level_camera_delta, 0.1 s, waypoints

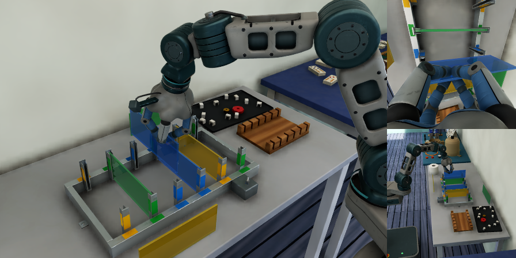R -63 480 723, -19 96 23, 12 -20 97, 5, tips 0 -11 156, 11 0 156, 0 13 156, -13 0 156. Base. Camera 692, 1 54 84, 100 -2 0

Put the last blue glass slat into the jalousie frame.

R500512500500499500495t500527481i461500466m499460465r541500465
